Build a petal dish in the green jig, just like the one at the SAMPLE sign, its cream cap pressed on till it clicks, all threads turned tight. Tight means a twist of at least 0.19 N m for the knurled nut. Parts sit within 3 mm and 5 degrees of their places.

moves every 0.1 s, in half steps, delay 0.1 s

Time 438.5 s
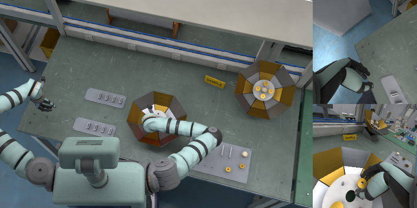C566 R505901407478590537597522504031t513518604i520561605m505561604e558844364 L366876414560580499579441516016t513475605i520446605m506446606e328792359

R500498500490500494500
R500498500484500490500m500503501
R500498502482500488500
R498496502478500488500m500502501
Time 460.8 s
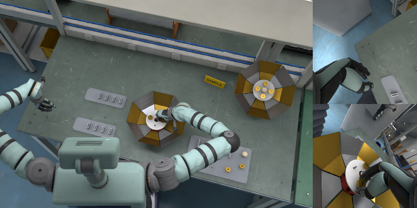C566 R505902408501600499414501551018t513523604i521553606m506554605e572826354 L366875414560580499579441516016t513475605i520446605m506446606e328792359

R498498494500592500500
R500498496502604498500e488588466
R500498498504608498500
R500496498504608498500
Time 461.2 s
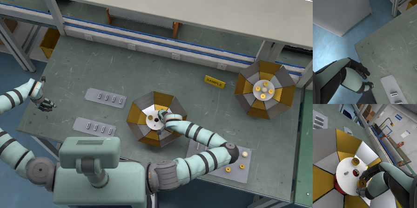C566 R505902408499600498470502595018t512523604i520553606m506554605e573839345 L367875414560580499579441516016t513475605i520446605m506446606e328792359

R500496498504608496500t504511498
R500496498502608496500
R500496498500606496500
R500496498500598496500
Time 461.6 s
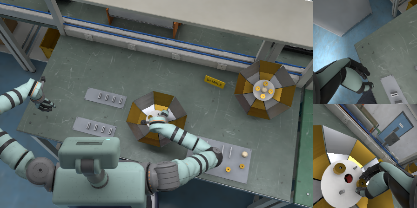C566 R505902408498600499551502586018t513522604i520553606m506553605e560860347 L367876414560580499579441516016t513475605i520446605m506446606e328792359

R500496498502568496500e396578493
R496494500504540496500e412558485
R496494502504528496500t501509498i499494498m500497499e367576452
R502496498500518496500t501503499i500498499m500498499e381558452
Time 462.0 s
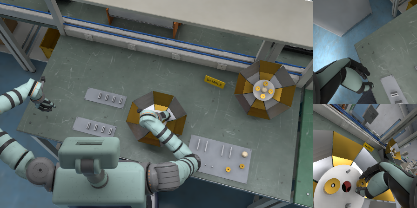C566 R505902408498600501584501554018t512522604i520552606m505553605e538879344 L367876414560580499579441516016t513475605i520446605m506446606e328792359

Rt501500500i500501500m500500499
Rt501499500i500501500m500501500
Rt501498500i499502500m500501500
R502496496t501497500i500502500m500502500
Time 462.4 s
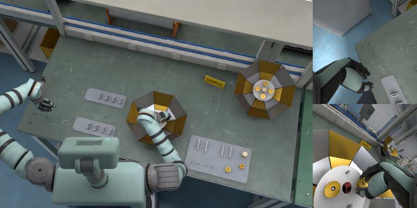C566 R505902408500600500587500549021t512521605i521554606m506555605e523886338 L366876414560580499579441516016t513475605i520446605m506446606e328792359

Rt501495500i500505500m500505500
Rt500497500i500506500
R502498498t500499500i500504500
hold
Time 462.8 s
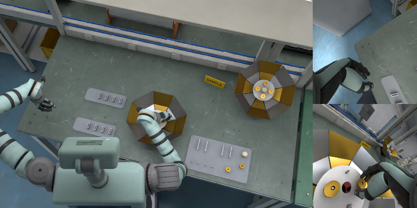C566 R505902408500600500587500549030t513517605i521559606m506559605e522886338 L366876414560580499579441516016t513475605i520446605m506446606e328792359

R502498498500498500500
R502498498500480500500e534492502
R502496500500454500500
R502496500500426500500e642434518
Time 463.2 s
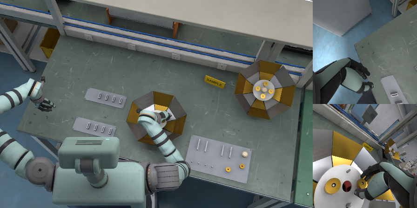C566 R505902408501600500581499558030t513518604i521560606m506560605e526886338 L366876414560580499579441516016t513475605i520446605m506446606e328792359

R504498498500404502500
R504498496498394502500
R502496496498392502500
R500496498498392504500
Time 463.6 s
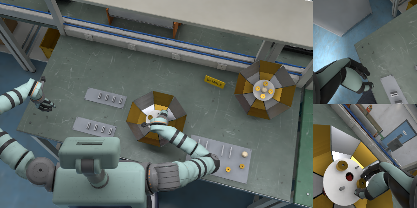C566 R505903408502600500522500598030t513518604i521560606m506560605e557867341 L367875414560580499579441516016t513475605i520446605m506446606e328792359

R500496498498390504500
R500496498498390504500
R500494498500392504500
R504494500500396504500
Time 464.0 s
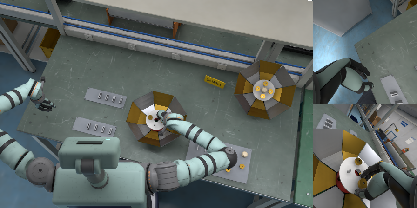C566 R504903407502600499442502581030t513518604i521560606m506560605e572845342 L367875414560580499579441516016t513475605i520446605m506446606e328792359

R504494502500398502500
R502494504500396502500
R498494500500394504500
R496494498500392504500
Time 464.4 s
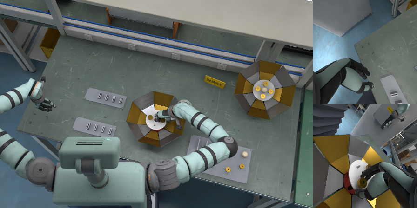C566 R505903408501600500401501515030t513518604i521560606m506560605e572835351 L367876414559580499579441516016t513475605i520446605m506446606e328792359

R496494498498390502500
R498496498498392500500
R498496498500392500500
R498496498500392498500
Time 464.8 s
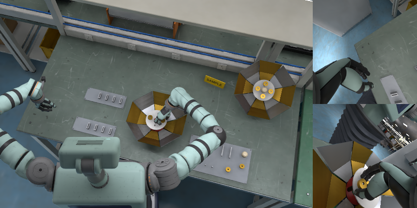C566 R505902407499600500422499438030t513518604i521560606m506560605e561839364 L367876414559580499579441516016t513475605i520446605m506446606e328792359

R500496498500392498500
R500496498500390498500
R498496500500390498500e447484545
R500496500500392498500
